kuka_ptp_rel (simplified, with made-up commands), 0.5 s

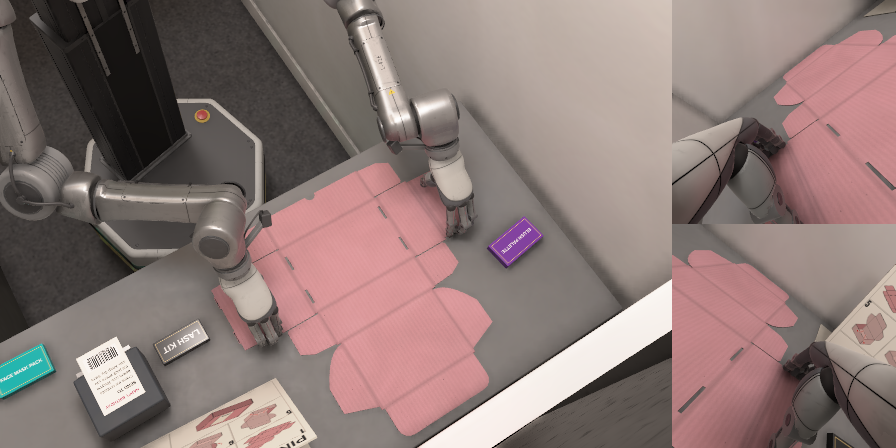R joints 21 23 -34 93 7 -79 55, 631 -225 875, -13 4 -99, 95 -27 -14, 104, tips 9 -10 133, 25 112 135, 7 114 136, -11 113 131. L joints 36 18 -33 68 24 -57 19, 746 172 871, -5 2 -100, -96 27 5, 101, tips 9 7 134, 25 -109 135, 7 -110 136, -11 -110 131. Torso joints 893. Base. Camera 951 -451 2170, -23 32 -92, 74 68 5

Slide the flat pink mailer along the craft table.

R: PTP_REL {A1 -6.54, A2 -1.13, A3 -3.24, A4 10.32, A5 -5.63, A6 -5.40, A7 3.59}
L: PTP_REL {A1 -10.15, A2 5.17, A3 1.71, A4 16.33, A5 -2.00, A6 -4.93, A7 1.49}
L: GRIP(100.3)
L: SET_middle({middle_x 0.2, middle_y 0.7, middle_z -1.2})
